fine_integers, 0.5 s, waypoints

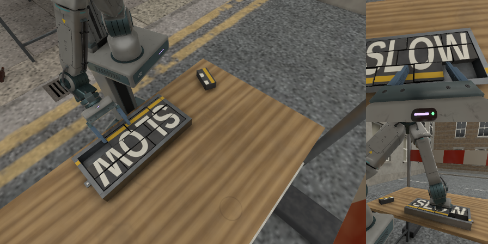R 300 -387 76, 69 -19 -70, -27 -96 -1, 97. Base. Camera 715 -597 698, -28 48 -83, 88 48 -2
29959,-38740,7627,27833,-3901,11628,9709,0,0,0

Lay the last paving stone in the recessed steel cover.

36607,-31511,10473,28516,-5103,9166,9409,-4,-1,0
